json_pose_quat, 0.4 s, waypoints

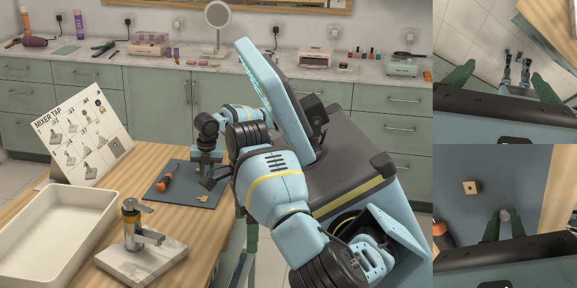R 309 -521 886, 1 0 -100, -97 25 -1, 21. L 324 208 1182, 0 0 -100, 0 -100 0, 110. Base. Camera 516 1082 1825, -13 -89 -45, -99 16 -1
{"right": {"position": [0.309, -0.521, 0.886], "rotation": [0.004, -0.612, 0.791, -0.002], "gripper": 0.021}, "left": {"position": [0.324, 0.208, 1.182], "rotation": [0.001, 1.000, 0.000, 0.000], "gripper": 0.110}, "base": [0.000, 0.000, 0.000]}

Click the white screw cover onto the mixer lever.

{"right": {"position": [0.322, -0.502, 0.966], "rotation": [0.003, -0.612, 0.791, -0.002], "gripper": 0.000}}
